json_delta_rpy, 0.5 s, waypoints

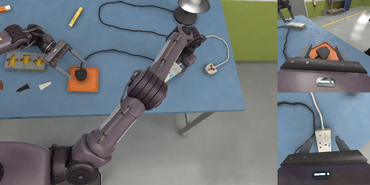R 501 -624 65, 0 0 -100, -82 -57 0, 76. L 475 -179 82, -56 -76 -33, -78 62 -11, 78. Camera 15 -307 999, 35 -13 -93, -7 -99 11

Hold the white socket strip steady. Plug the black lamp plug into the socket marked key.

{"right": {"position": {"x": 1.8, "y": -0.5, "z": -34.9}}, "left": {"position": {"x": -5.6, "y": -12.2, "z": -31.1}}}
